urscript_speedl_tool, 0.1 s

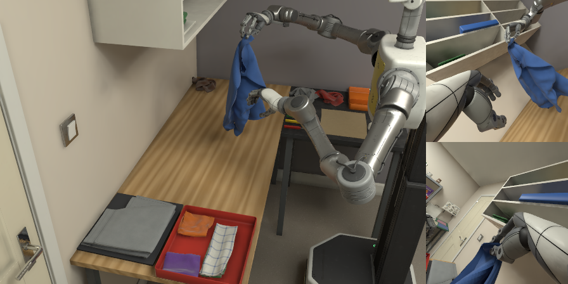R 145 593 1819, -53 64 -55, -45 -76 -46, 0, tips 17 42 134, 26 56 136, 2 53 135, -11 44 128. L 178 772 1498, -42 77 49, 50 64 -58, 43, tips 14 -21 134, 25 -80 135, 6 -80 135, -11 -81 132. Base. Camera 1195, 0 53 85, 100 0 0

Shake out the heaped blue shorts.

speedl(in_tool([0.000, 0.000, 0.000, 0.00, 0.00, 0.00]), a=5) # right
rq_move(255) # right
set_thumb([0.000, 0.000, 0.000]) # right
set_index([0.000, 0.000, 0.000]) # right
set_middle([0.000, 0.000, 0.000]) # right
set_ring([0.000, 0.000, 0.000]) # right
speedl(in_tool([0.000, 0.000, 0.000, 0.00, 0.00, 0.00]), a=5) # left
rq_move(149) # left
set_thumb([0.000, 0.000, 0.000]) # left
set_index([0.000, 0.000, 0.000]) # left
set_middle([0.000, 0.000, 0.000]) # left
set_ring([0.000, 0.000, 0.000]) # left
set_base([0.000, 0.000, 0.00])
